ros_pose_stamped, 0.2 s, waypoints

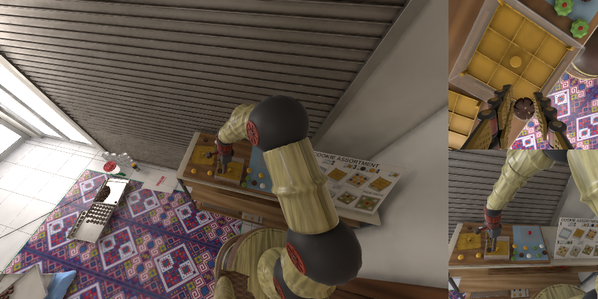R 467 266 113, -4 5 -100, -88 -48 1, 29. Base. Camera 35 184 945, 56 9 -83, 15 -99 -1
pose: {position: {x: 0.4665, y: 0.2655, z: 0.1128}, orientation: {x: -0.860, y: 0.510, z: 0.030, w: 0.014}}
gripper: {position: 0.0290}
base: {forward: 0.0000, left: 0.0000, turn_left: 0.000}

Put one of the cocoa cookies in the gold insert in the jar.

pose: {position: {x: 0.4650, y: 0.2653, z: 0.0971}, orientation: {x: -0.860, y: 0.510, z: 0.030, w: 0.014}}
gripper: {position: 0.0250}
base: {forward: 0.0001, left: 0.0001, turn_left: 0.000}
